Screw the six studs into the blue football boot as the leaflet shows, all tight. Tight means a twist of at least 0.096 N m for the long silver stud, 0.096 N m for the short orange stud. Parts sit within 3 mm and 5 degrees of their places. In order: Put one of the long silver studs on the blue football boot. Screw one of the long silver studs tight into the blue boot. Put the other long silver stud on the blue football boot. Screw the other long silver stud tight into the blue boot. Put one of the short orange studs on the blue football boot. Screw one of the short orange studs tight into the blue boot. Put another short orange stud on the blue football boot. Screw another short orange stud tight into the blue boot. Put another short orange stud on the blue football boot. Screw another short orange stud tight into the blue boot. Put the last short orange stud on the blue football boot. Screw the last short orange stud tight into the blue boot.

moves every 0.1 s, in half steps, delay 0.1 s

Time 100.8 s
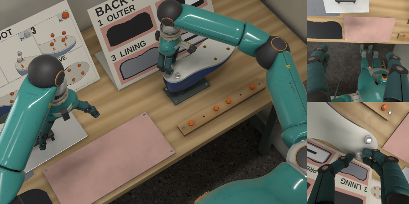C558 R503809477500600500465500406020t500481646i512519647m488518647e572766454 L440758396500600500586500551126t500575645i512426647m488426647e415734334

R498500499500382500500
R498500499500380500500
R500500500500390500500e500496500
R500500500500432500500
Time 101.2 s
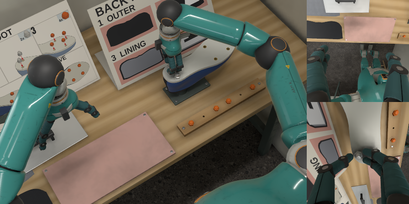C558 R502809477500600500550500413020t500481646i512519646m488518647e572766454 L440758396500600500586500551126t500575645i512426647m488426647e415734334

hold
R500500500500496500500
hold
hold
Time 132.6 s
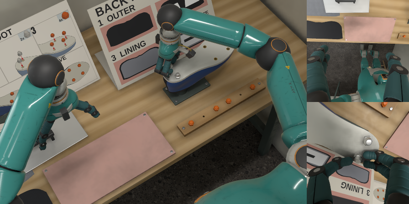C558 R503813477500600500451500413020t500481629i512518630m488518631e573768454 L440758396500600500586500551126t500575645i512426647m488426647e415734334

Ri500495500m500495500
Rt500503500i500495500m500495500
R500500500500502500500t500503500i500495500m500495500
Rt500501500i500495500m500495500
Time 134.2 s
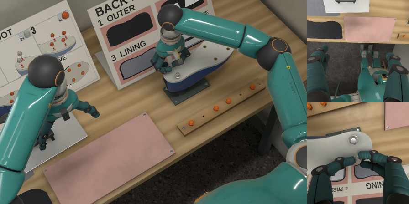C558 R503813477500600500408500460006t500486629i512509632m488511631e573768454 L440758395500600500586500551126t500575645i512426647m488426647e415734334

R501502503500554500500
R499502502498552499500
R499502502498534499500t500513492i500493495m500485491
hold
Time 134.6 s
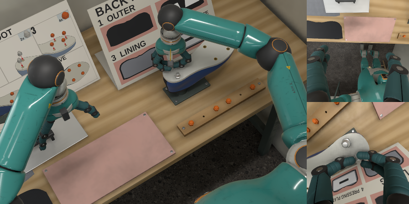C558 R503813477500600500400500498006t500486630i512506630m488512632e573768454 L440757395500600500586500551126t500575645i512426647m488426647e415734334

hold
Rt500510494i500496497m500488493
Rt500504498i500499499m500495498
Rt500499500i500501500m500501500
Rt500498500i500502500m500502500
Rt500496500i500504500m500504500
R501500504t500495500i500506500m500505500
Rt500495500i500514501m500505499
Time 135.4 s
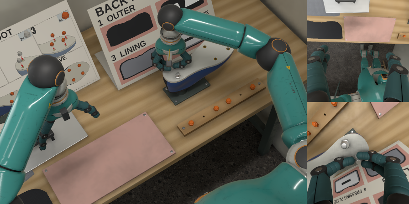C558 R503813477500600500400500504007t500485630i512505629m488514632e573768454 L440758395500600500586500551126t500575645i512426647m488426647e415734334

Rt500497500i500516502
Rt500499500i500516502
Ri500509501m500500499
Ri500500501
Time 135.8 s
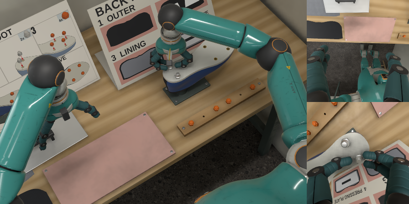C558 R503813477500600500400500504022t500480630i512520630m488519631e573768454 L440757396500600500586500551126t500575645i512426647m488426647e415734334

R501496498i500496500
R501494498
R500488500
R500482500
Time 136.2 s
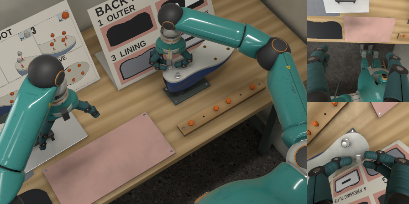C558 R503812477500600500400500504022t500480630i512520631m488519631e573768454 L440758395500600500586500551126t500575645i512426647m488426647e415734334

R498486499
hold
R500500500
hold
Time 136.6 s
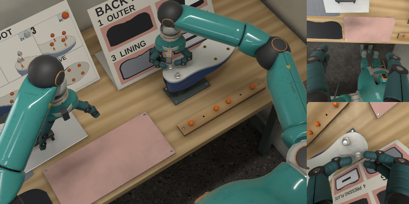C558 R503810477500600500400500504022t500480630i512519631m488519631e573767454 L440758395500600500586500551126t500575645i512426647m488426647e415734334

R500498500
R501482496
R506468487500496500500
R521468454502478501500e537472501
R536480417500456500500e560470502
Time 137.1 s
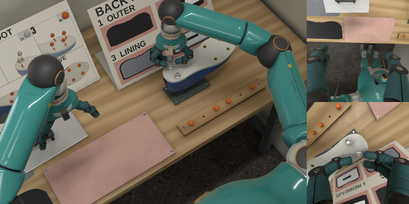C558 R503806476500600500400500503022t500480630i512519631m488519631e573765454 L440758396500600500586500551126t500575645i512426647m488426647e415734334

R547490395501434498500e565480501
R548500393501420498500
R547518397498414499500
R541536408496412499500
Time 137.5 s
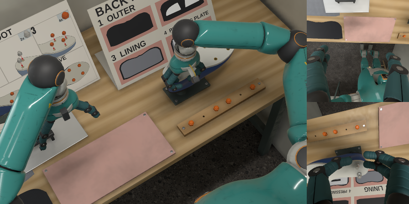C558 R514804453500600501413500451022t500480630i512519631m488519631e586761454 L440758395500600500586500551126t500575645i512426647m488426647e415734334

R525570439499412497500
R511598472499412497500
R502602492498414499500
R499588502498418499500e508540500
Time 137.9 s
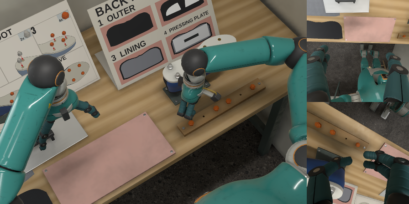C558 R518820442500600500461500408022t500480630i512519631m488519631e591769455 L440758395500600500586500551126t500575645i512426647m488426647e415734334

R499562502500434500500
R498538499500456500500
R498518499500478500500
hold
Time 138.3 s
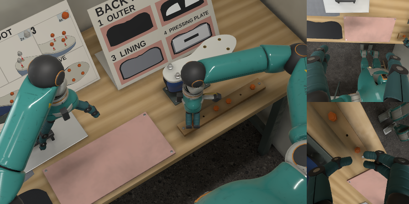C558 R518831442500600500501500400022t500480630i512519631m488519631e592776455 L440758396500600500586500551126t500575645i512426647m488426647e415734334

hold
hold
R502518501500494500500
R501538503500490500500
R501540503500488500500
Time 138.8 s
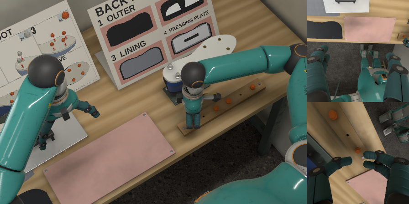C558 R518834442500600500505500400022t500480630i512519631m488519631e592777454 L440757395500600500586500551126t500575645i512426647m488426647e415734334

R499532502500490500500
R500524500500494500500
R500520500
R500514500
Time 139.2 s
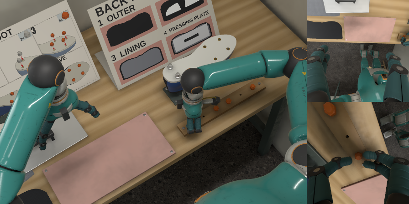C558 R518841443500600500512500401022t500480630i512519631m488519631e592781454 L440758396500600500586500551126t500575645i512426647m488426647e415734334

R500508500
hold
hold
R500500500
